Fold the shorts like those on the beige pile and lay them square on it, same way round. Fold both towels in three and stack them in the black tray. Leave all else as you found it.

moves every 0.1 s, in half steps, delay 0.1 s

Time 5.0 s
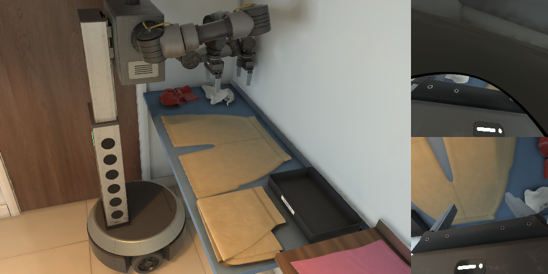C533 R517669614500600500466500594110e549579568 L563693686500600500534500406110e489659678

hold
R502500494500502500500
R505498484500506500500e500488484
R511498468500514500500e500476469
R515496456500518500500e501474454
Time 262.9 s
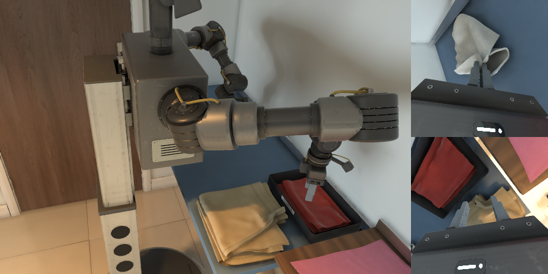C533 R590682454500600500476500403050e586581403 L542708627521574563477567429004e511613623

L539500478500508500500e530498476 B500500520
R500500503 L544500474500508500500 B500500521
R500500503 L546498475500508500500 B500500522
R500500503 L546498475500510500500 B500500522
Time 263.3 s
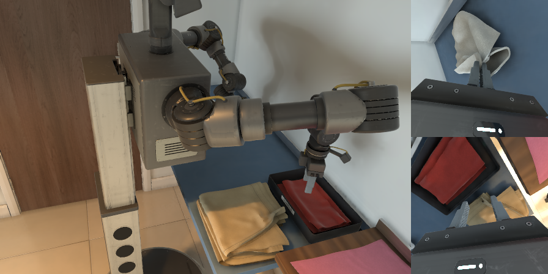C533 R591682463500600500483500401050e591581411 L540708628521574564477567429004e508613622

R500500503 L547500474500510500500 B500500523
R500500503500498500500 L548500472500510500500 B500500524
R500500503 L550500471500510500500 B500500524
R500500503 L550498471500510500500 B500500524
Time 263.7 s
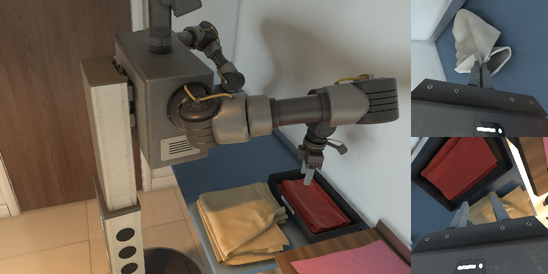C533 R592682473500600500491500400050e595581421 L540708629520574564478567429004e504613622

L552498470500510500500 B500500524
R499500502 L552500470500512500500e533498475 B500500525
L552500470500512500500 B500500525
R499500502 L554500469500512500500 B500500526
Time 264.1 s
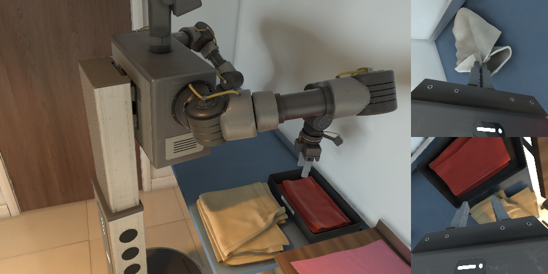C533 R592682483500600500498500400050e599581432 L539708629520574564478567429004e500614620

L555500470500510500500 B500500525
L555500470500510500500 B500500525
L556498469500512500500 B500500525
L554498469500512500500 B500500525
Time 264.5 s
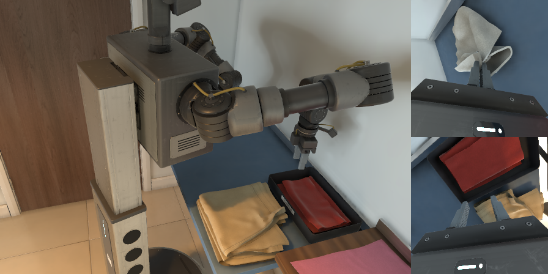C533 R591682493500600500506500400050e602581443 L538708629520574564478567429004e495614618

L555500470500510500500e536496475 B500500524
L555500470498510499500 B500500524
R501500498 L555498470500512500500 B500500524
L551500469500510500500 B500500523
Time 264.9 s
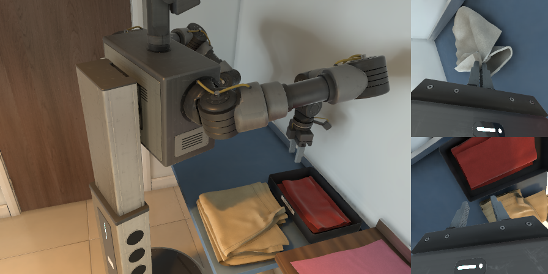C533 R590682503500600500513500401050e604581453 L539708629520574564478567429004e492614615

R500498497 L552500470500510500500 B500500522
R500498497 L551500472500510500500 B500500522
R501500496 L550498474500510500500 B500500522
L548498472500510500500 B500500521
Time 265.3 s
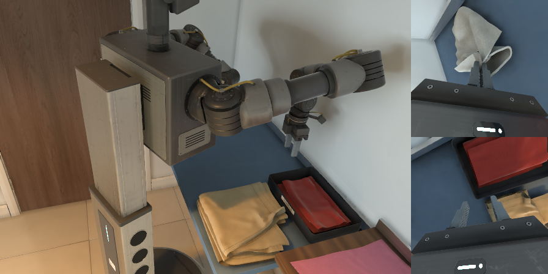C533 R588682511500600500520500402050e606581463 L539708629520574564478567429004e489615613

R500500497500502500500 L548498472500510500500e529500477 B500500520
R501500496 L547500474500510500500e530498476 B500500519
L546500475500510500500e530496476 B500500518
R501500496 L542498477500508500500 B500500517
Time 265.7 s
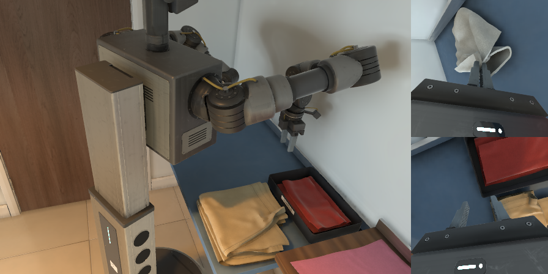C533 R586682519500600500525500403050e607581471 L539708629520574564478567429004e486616610

R501500496 L539498478500508500500 B500500516
R501498496 L538500479500508500500 B500500515
R501498496500502500500 L536500481500508500500 B500500514
L535500479500508500500 B500500514
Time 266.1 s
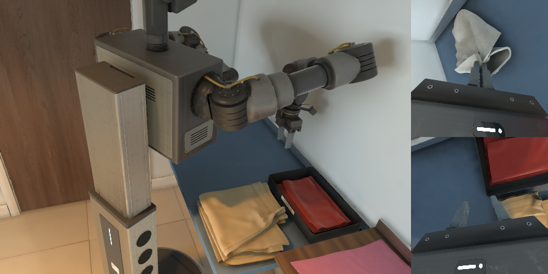C533 R584682524500600500530500405050e607581477 L540708629520574564477567429004e485616607

R501500496 L531500481500506500500 B500500512
R501500496 L529500483500506500500 B500500511
R502500494500502500500 L527498486500506500500 B500500509
R502500494 L524498486 B500500508
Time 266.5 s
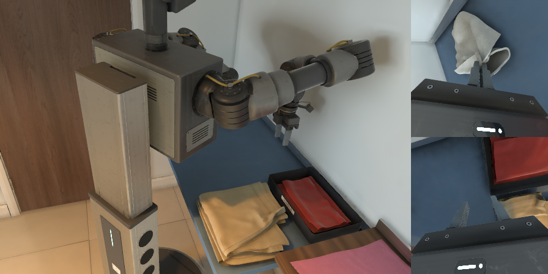C533 R582682528500600500533500405050e607581482 L541708628521574564477567429004e484617604

R502500494 L521500486500504500500 B500500507
R502500494 L519500490500504500500 B500500506
R502500494 L516500490500504500500 B500500505
R502500494500502500500 L512500492
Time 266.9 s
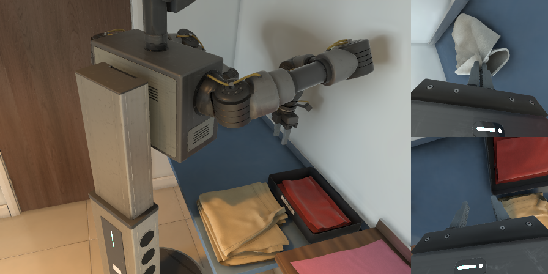C533 R582682529500600500534500406050e608581484 L542708627521574564476567430004e483617603

R502498494 L511500493500502500500 B500500502
R502498494500502500500 L509500495500502500500
R502500494 L507498495
R501500496 L505500497500502500500
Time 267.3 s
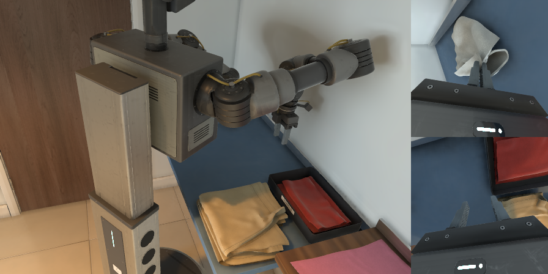C533 R582682529500600500533500406050e608581484 L544708627522574564476567430004e484617602

hold
R501500498 L501500498
hold
hold
hold
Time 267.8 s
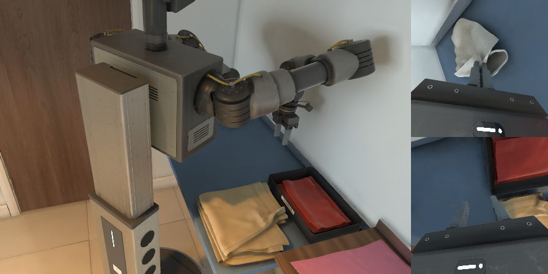C533 R582682528500600500533500406050e608581483 L544708626522574563476567430004e484618601

L500490497500502500500
L499480494
L498468490499504502500
L499458486499506502500
L497444482499508502500
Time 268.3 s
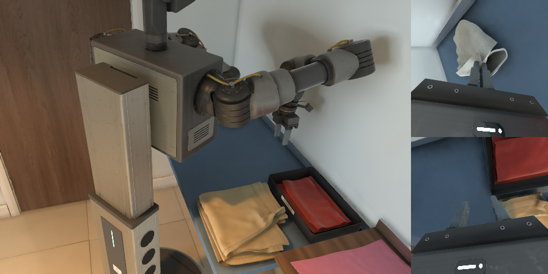C533 R582682528500600500533500406050e608581483 L544705625523574563475567430004e484615602

L498438477499510502500
L496434476497510503500e493448512
L496434476496510502500e491444511
L495434475496510502500e491446511
